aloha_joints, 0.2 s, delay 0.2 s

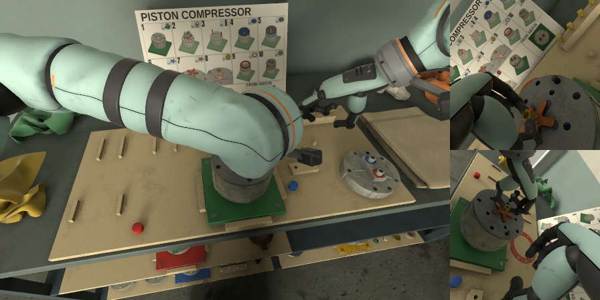R joints 96 87 -65 116 138 -69 -2, 474 -184 199, 0 0 -100, 34 94 1, 18, tips 14 18 90, 14 61 91, 5 37 63. L joints 113 33 -78 117 105 -121 152, 454 -39 142, 5 1 -100, -100 -6 -5, 3, tips 15 -27 90, 15 -49 91, 5 -37 53. Torso joints 156. Base. Head -1 37. Camera 206 -3 461, 63 -1 -78, -2 -100 0
[1.979, 0.573, -1.357, 2.035, 1.824, -2.107, 2.644, 0.04, 0.015, -0.027, 0.090, 0.015, -0.049, 0.091, 0.005, -0.037, 0.053, 1.683, 1.522, -1.140, 2.027, 2.405, -1.205, -0.034, 0.23, 0.014, 0.018, 0.090, 0.014, 0.061, 0.091, 0.005, 0.037, 0.063, 0.156, 0.000, 0.000, 0.000, -0.017, 0.646]

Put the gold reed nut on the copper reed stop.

[1.968, 0.570, -1.364, 2.036, 1.808, -2.103, 2.645, 0.00, 0.016, -0.034, 0.088, 0.016, -0.042, 0.088, 0.005, -0.038, 0.053, 1.683, 1.522, -1.140, 2.026, 2.405, -1.206, -0.034, 0.23, 0.014, 0.018, 0.090, 0.014, 0.061, 0.091, 0.005, 0.037, 0.063, 0.156, 0.000, 0.000, 0.000, -0.017, 0.645]
